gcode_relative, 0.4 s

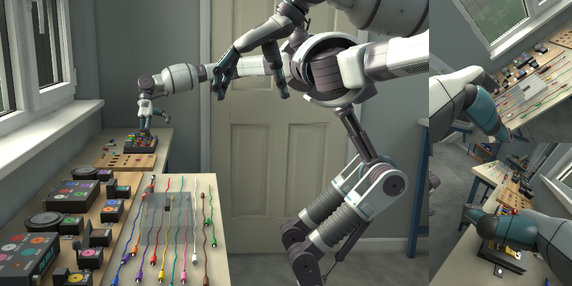R 761 -389 38, -1 2 -100, 3 100 2, 0, tips 116 60 78, 26 77 136, 9 54 93. L 361 581 370, 0 0 -100, -100 0 0, 119, tips 22 14 152, 30 -130 154, 6 -130 154. Base. Camera 445 1503 487, 0 -97 -25, -100 0 0

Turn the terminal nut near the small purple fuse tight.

T1 G91 G1 X-3.2 Y4.3 Z-1.3 A0.2 B-0.3 C44.0 S0.1
